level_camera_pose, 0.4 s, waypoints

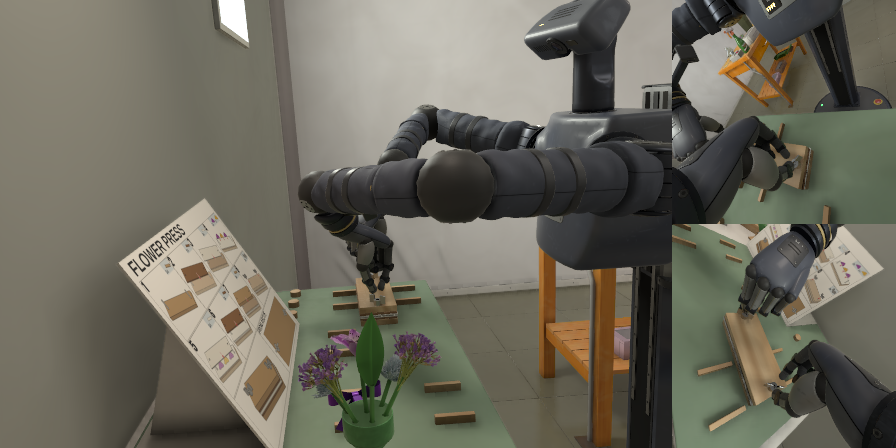R 47 339 1135, 0 100 1, -77 1 -64, 7, tips 15 31 124, 15 62 125, 6 43 74, -10 40 66, -21 39 60. L 50 339 980, 0 100 -1, -77 0 -64, 0, tips 15 -37 122, 16 -56 123, 6 -44 72, -10 -40 65, -21 -39 58. Base. Camera 423, -2 21 98, 100 8 0
R512585534500600501423501436007t500500500i500500500m500500500r500500500l500500500 L512585495500600499423500436000t500500500i500500500m500500500r500500500l500500500 B500500500

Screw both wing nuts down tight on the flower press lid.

R512585534501600500468500405007 L512585495500600500468500405007t499506502i499494502m500500502r500500502l500500502
